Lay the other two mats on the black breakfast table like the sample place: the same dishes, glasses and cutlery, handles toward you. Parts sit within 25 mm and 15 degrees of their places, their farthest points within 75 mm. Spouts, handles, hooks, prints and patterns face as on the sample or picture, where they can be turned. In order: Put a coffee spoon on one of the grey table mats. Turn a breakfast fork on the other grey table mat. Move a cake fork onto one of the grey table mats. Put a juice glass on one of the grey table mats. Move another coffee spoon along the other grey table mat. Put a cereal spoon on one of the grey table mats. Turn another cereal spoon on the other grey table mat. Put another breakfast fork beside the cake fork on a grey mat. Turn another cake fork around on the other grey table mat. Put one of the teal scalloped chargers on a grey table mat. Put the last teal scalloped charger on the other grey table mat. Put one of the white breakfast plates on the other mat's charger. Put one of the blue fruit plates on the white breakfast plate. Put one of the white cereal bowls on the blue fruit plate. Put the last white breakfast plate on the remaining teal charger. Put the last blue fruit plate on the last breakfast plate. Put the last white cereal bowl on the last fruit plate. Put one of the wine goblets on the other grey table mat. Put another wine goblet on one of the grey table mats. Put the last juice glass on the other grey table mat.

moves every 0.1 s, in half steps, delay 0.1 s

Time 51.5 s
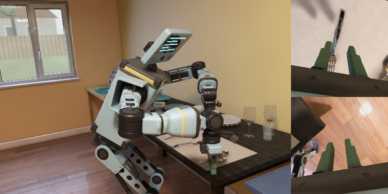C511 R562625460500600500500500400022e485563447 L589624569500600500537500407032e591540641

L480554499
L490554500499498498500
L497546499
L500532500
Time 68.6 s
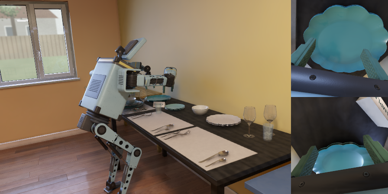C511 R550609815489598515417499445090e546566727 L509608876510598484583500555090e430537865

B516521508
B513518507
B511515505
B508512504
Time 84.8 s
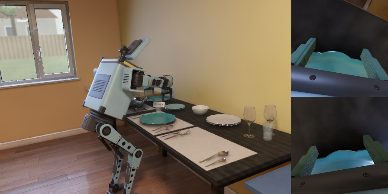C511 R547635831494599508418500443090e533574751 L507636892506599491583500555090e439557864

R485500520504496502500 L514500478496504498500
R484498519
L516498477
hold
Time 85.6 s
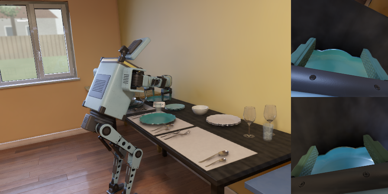C511 R547635832495600507418500443091e531573753 L508635891505600492582500557090e438556864

R485418496508500504500 L524422454
R497426471508502504500 L539428429492506496500
R504444446 L551444406492508496500e521460488
R510454427508504504500 L559458388493510497500
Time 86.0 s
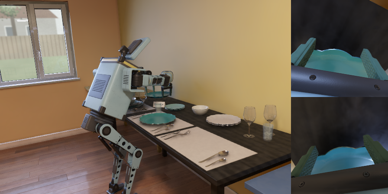C511 R550620824495600507417500444091e545569741 L511620885505600492583500555090e438546863

R512458416508504504500 L562462379493510497500
R511464414508504504500 L560466376492510496500
R510466420508504504500 L558466380492510496500
R507470437508502504500 L551470394492508496500
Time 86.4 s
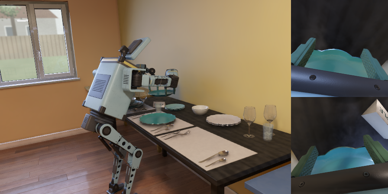C511 R557613803496600507414500449091e558569719 L521614865504600493586500551091e445540859

R502474454508500504500 L543474412492506496500
R494482480508500504500 L532484434
R486488505 L522490458491504494500
hold
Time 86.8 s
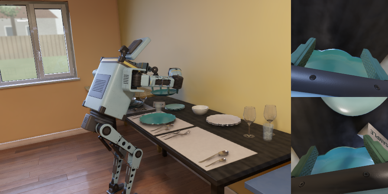C511 R561610791496600508413500451091e561569710 L526611854504600493587500549091e449539856

hold
hold
hold
B500499499
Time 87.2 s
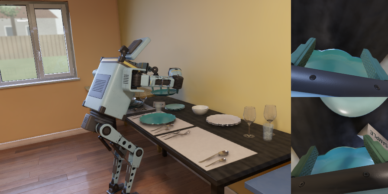C511 R561610791496600507413500451091e562569710 L526611854504600493587500548091e449539856

L512494472 B500497496
B499494492
L514492471492502496500 B499490488
B499487485
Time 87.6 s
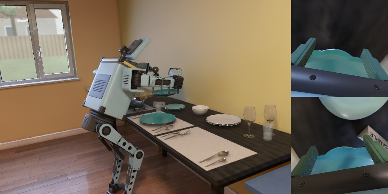C511 R562610788496600507412500452091e562569707 L528611852504600492588500547091e451539855

B499484481
B499481478
L513494469 B499479475
B498477472
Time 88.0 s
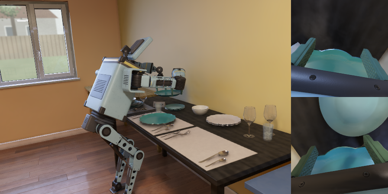C511 R570610773496600508409500458091e565569690 L541610838503600492591500542091e466539845

B498474469
B498471466
B498469464
B497468462
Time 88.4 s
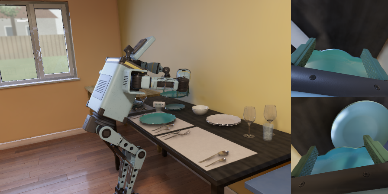C511 R581610748497600508406500467091e567569665 L558611817502600492595500532091e485539830

B497467460
B497465458
B497464457
B497463456
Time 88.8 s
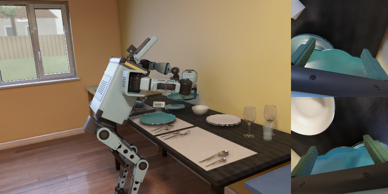C511 R589610721498600508403500478091e567569643 L574611791501600492598500522091e500539815

B496462454
B496461454
B496461454
B497462454
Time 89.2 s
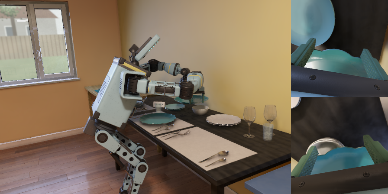C511 R595610684499600508400500491091e563569610 L590611755500600491600501508091e520539790

B497462454
B497462455
B497463457
B497465458
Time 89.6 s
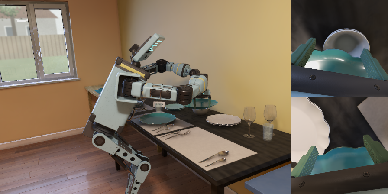C511 R596610641500600509400500507091e551569570 L603611713499600492600501492091e541539754

B497466459
B497467460
B497468463
B497471465
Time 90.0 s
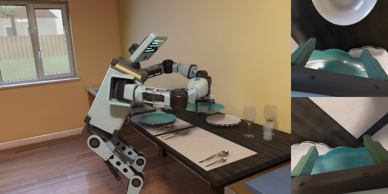C511 R593610612501600508402500518091e542569550 L607611683498600492598501481091e549539734

B498473468
B498475471
B498478474
B499481476
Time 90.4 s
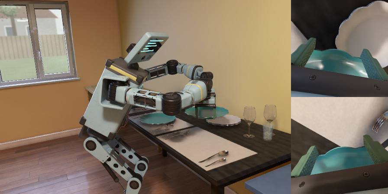C511 R587610586502600508404500528091e530569529 L608611655497600492596501471091e555539712

B499483479
B499486483
B499489487
B500492491
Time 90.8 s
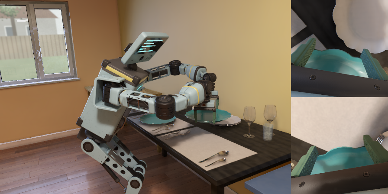C511 R581610569503600508406500534091e521569516 L607611637497600492594501465091e558539697

B500495495
hold
hold
hold
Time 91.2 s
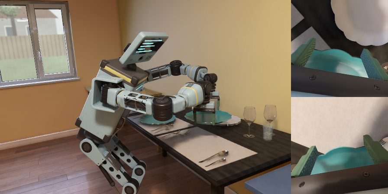C511 R580610565503600508407500536091e518569513 L607611631496600492593501464091e559539693

hold
hold
R487498499508498497500 L474500445492504503500
R467506470508500497500 L459508416492506503500
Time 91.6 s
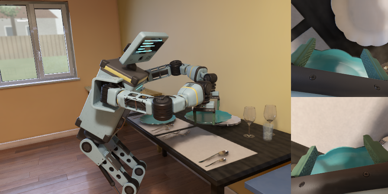C511 R580610565503600508407500536091e518569513 L607611632496600492593500464091e559539693

R446516440508504494500 L445516385491508501500
R436520422508504494500 L438520368491510501500
R433522417508504497500 L433522361492510503500
R435520421508504497500 L434522366492510503500
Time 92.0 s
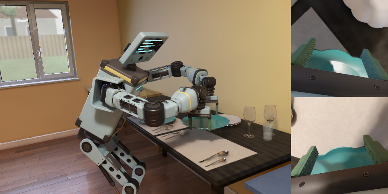C511 R569615549504600508408500540091e505572498 L599615614496600492591500459091e560541681

R447516437507502495500 L442518385491508504500
R461510459505502497500 L452512409491506504500
R483502490 L467502442
L479496466492502503500
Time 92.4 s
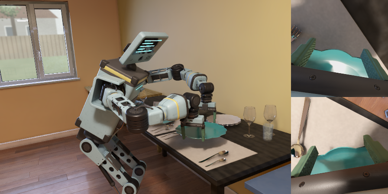C511 R556620530504600508411500545091e487573487 L589620594496600492589501455091e559545665

R506494520 L486494476
hold
hold
hold
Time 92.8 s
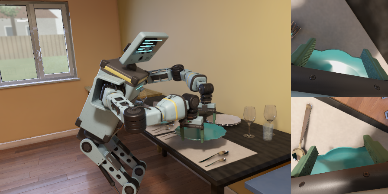C511 R555620529504600508411500545091e486573486 L589620593496600492589500454091e559545664

R506494523
R506496523 L485496479
R513512522507494495500 L486512480492498503500
R523532523507492495500 L489532484492496503500
R522544524508492497500 L489544484
R516542523 L489544481492498503500
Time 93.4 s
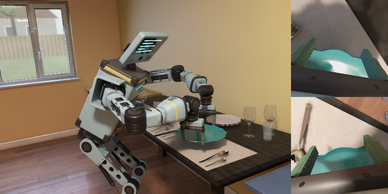C511 R557624529504600508410500544091e487574487 L589625593496600492590500456091e559547664

R510534522 L487534478
R508524521 L485522479
R506516523 L485516479
R506510523 L487510478
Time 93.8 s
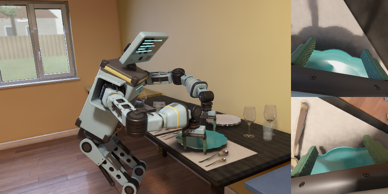C511 R558633529504600508409500542091e487578488 L589633594496600492590501457091e559552663

R503500515505498497500e499496498 L491502487
R499492503 L495496496494500502500
R495488493503500498500 L502492506498498501500
R491486487500500500500 L507486514
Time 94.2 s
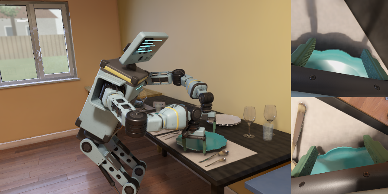C511 R558634529504599509409500542091e487578488 L589635594495599491590500457091e559553664

R491490487 L506490515500500500500
hold
hold
hold
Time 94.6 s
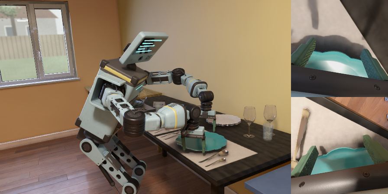C511 R557633527504600509409500542090e485577486 L590633596495599491590500457090e560552666

hold
R501478502 L501482502
R506456505500500500468 L503462505499500498468
R524442532 L515444521
R546442563503498501500 L529442545498498501500e503462537
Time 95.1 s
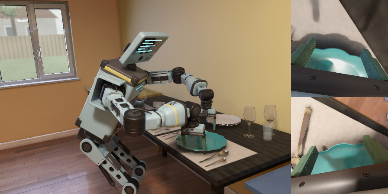C511 R558626528505599509409500542078e488575488 L590628597496599491590500457083e560548669

R563454588504496499500 L546452570497496502500
R574470602504496499500e589492562 L558466587497496502500
R577476605503496498500 L562472593495496503500
R577476605503496498500 L561474594495496503500
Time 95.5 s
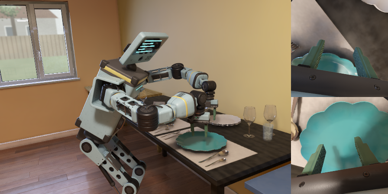C511 R570618545504599512408499540058e503574497 L600619610496599489591500460058e560543679

R577476605505496497500 L561474594497496502500
R577474605505498497500 L562474593496496501500
R576476603505498497500 L560476590496496501500
R573476598505496497500 L555478586497496502500
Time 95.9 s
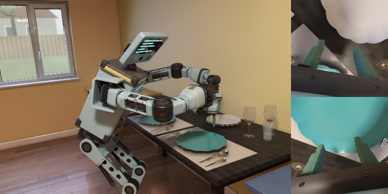C511 R589612571505599515407499537058e524570523 L615612634494599484593500463058e560544693

R561480582 L546480570498496501500
R544486560502498499500 L533484550
R523494530 L517492525
R507498507501500497500 L505498507500500500500
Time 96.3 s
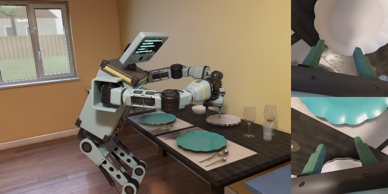C511 R599608587505598517407499535058e530566538 L623608647493598483594500465058e560546695

hold
hold
hold
hold
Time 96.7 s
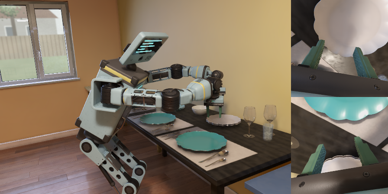C511 R600608588507598517406500535058e531565539 L624608648493598483594500465058e560546695

R502500499
hold
R502500499
hold
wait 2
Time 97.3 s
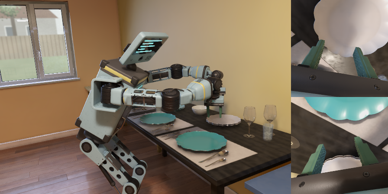C511 R601608588507598517407500535058e531565539 L624608648493598483594500465058e560546695

B503498505
B513495518
B527491536
B537488551
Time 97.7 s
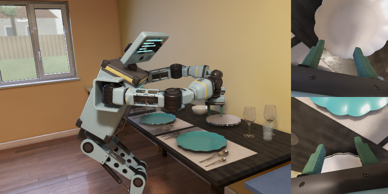C511 R604607591507598518405501532058e535565540 L625607652495598482595500468058e560546696

R506506498 B542486557
B540487555
L498498501 B532489545
B520493529
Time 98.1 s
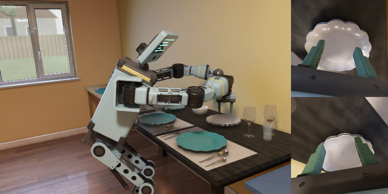C511 R627608611502598518401500514058e568565548 L636608675497598482599500486058e563546706

hold
hold
hold
hold
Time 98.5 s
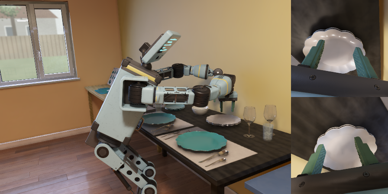C511 R628608613502598518401500513058e572565550 L636608677498598482599500488058e563546707

hold
hold
hold
R499524498491500501500 L504524502509502499500
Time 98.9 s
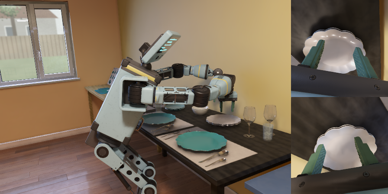C511 R628608613502598518401500513058e571565550 L636608677498598482599500488058e563546707

R499552496484502501500 L509552506518502497500
R499574496482502503500 L511574505518502497500
R499582496485502503500 L508580504513500498500
R499572498491500501500 L503574501507500500500
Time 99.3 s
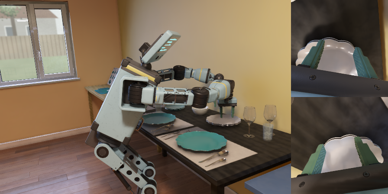C511 R628622612501600507401500514058e570570555 L638623678499600493599500486058e566552703

R500556500 L501558502
R500540500 L500542500
R498530501 L500530500
R501516512502498499500 L498516490499502498500
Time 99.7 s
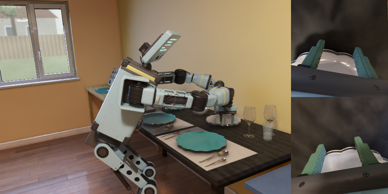C511 R628632612501600505401500514058e570574557 L638633678499600494599500486058e567558700

R505504521503498501500 L498504480
R504498524503498501500 L497498478497502499500
R502498520503498498500 L498498480497504502500
R500498522 L498498477
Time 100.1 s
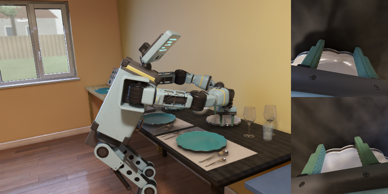C511 R629633614501600506401500513058e569574561 L638633676499600494599500485058e567558700

R498498521504496499500 L498498477496502501500
hold
hold
R496484522 L497484475
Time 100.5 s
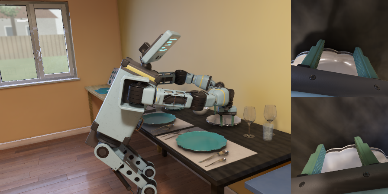C511 R629633615501600505401501514059e569574562 L638633676499600494599500485058e567558700

R495466525506496501500 L496466473
R495444525 L497448475494502499500
R495434525 L496438473
R495436525 L496438473
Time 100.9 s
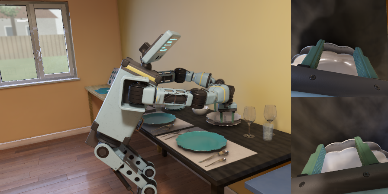C511 R629626615501600505401500515059e570571561 L638626676499600495599500486058e566554701

R494446523507496500500 L496448473
R494464523 L498468472
hold
hold
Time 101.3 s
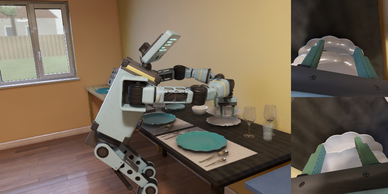C511 R629617615501600504401500515059e571566561 L638618676499600495599500486058e566549702

R495494525
B499500499
B491500492
B477500481
B462501468
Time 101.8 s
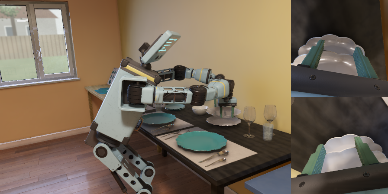C511 R627618612501600504401500517059e569566560 L637618673499600495599501484058e565549701

B451502459
B446502454
B446502455
B452501459
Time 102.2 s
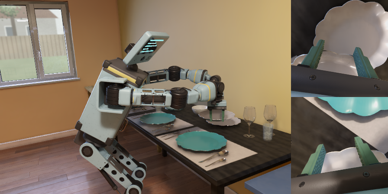C511 R600617591502600504405500530059e534566547 L618618650498600496595500470058e552549687

B463501468
B478501480
B493500493
hold
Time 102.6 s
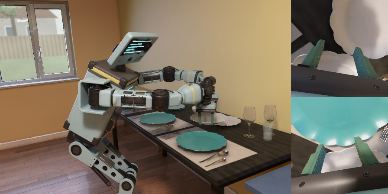C511 R586617582502600504407501537059e518566543 L609617640499600496593500463058e545549682

hold
R500492524508496497500
hold
hold
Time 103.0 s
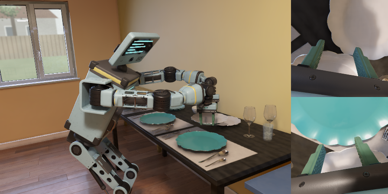C511 R588617582502600504407500537059e519566543 L610618640498600496593500464058e546549682

hold
hold
hold
R488494496508494497500 L473496448492500503500
